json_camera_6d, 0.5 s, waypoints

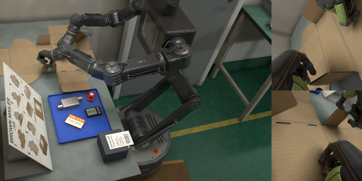R -400 -195 1863, -20 64 74, -46 60 -65, 22, tips 16 21 105, 17 72 106, 6 44 73, -10 41 64, -21 39 58. L -484 -122 1703, -52 71 47, 52 70 -49, 16, tips 17 -25 106, 17 -69 108, 6 -43 74, -10 -41 66, -22 -39 59. Base. Camera 2112, 19 -65 -73
{"right": {"position": [-0.400, -0.195, 1.863], "rotation": [0.862, 0.475, -0.178, -0.465, 0.600, -0.652], "gripper": 0.022, "thumb": [0.016, 0.021, 0.105], "index": [0.017, 0.072, 0.106], "middle": [0.006, 0.044, 0.073], "ring": [-0.010, 0.041, 0.064], "little": [-0.021, 0.039, 0.058]}, "left": {"position": [-0.484, -0.122, 1.703], "rotation": [0.675, 0.010, 0.738, 0.520, 0.703, -0.486], "gripper": 0.016, "thumb": [0.017, -0.025, 0.106], "index": [0.017, -0.069, 0.108], "middle": [0.006, -0.043, 0.074], "ring": [-0.010, -0.041, 0.066], "little": [-0.022, -0.039, 0.059]}, "base": [0.000, 0.000, 0.000]}

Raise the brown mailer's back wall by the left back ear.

{"right": {"position": [-0.401, -0.184, 1.875], "rotation": [0.867, 0.463, -0.184, -0.460, 0.602, -0.653], "gripper": 0.025, "thumb": [0.016, 0.019, 0.107], "index": [0.016, 0.075, 0.108], "middle": [0.006, 0.044, 0.072], "ring": [-0.010, 0.041, 0.064], "little": [-0.021, 0.040, 0.058]}, "left": {"position": [-0.486, -0.122, 1.703], "rotation": [0.676, 0.009, 0.737, 0.520, 0.702, -0.486], "gripper": 0.007, "thumb": [0.017, -0.030, 0.106], "index": [0.017, -0.060, 0.108], "middle": [0.006, -0.044, 0.073], "ring": [-0.010, -0.041, 0.066], "little": [-0.021, -0.039, 0.059]}, "base": [0.000, 0.000, 0.000]}
